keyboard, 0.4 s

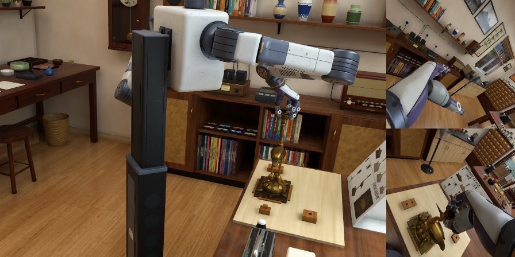R 391 451 1475, 0 100 1, 97 0 23, 23, tips 16 28 124, 24 65 125, 5 67 125, -10 43 56, -22 42 51. L -10 249 1954, 97 14 -19, -20 4 -98, 96, tips 15 12 123, 21 -106 124, 4 -106 125, -13 -107 122, -28 -104 102. Base. Camera 782, 2 34 94, 100 -6 0

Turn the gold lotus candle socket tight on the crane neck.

R> r1 e34 x14
